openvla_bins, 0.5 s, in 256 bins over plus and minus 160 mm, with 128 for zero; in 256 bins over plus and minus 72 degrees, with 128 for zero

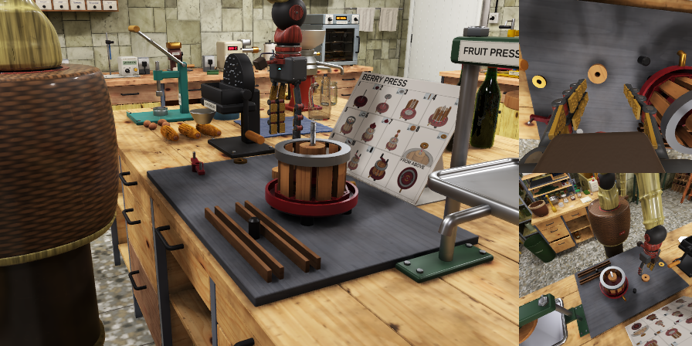R 69 -112 1184, 0 95 30, 56 25 -79, 68. Base. Camera 1234, 0 -95 -31

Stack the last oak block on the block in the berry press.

122 176 157 128 128 128 132 128 128 128
